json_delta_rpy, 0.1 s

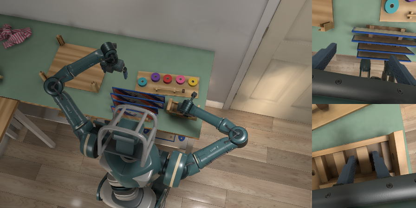R 437 -162 30, 33 2 -94, 7 -100 0, 36. L 412 248 267, 0 0 -100, 0 -100 0, 110. Base. Camera -273 -266 1601, 40 17 -90, 34 -94 -3

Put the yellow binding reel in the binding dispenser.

{"right": {"position": {"x": -0.1, "y": 0.0, "z": 6.2}}}
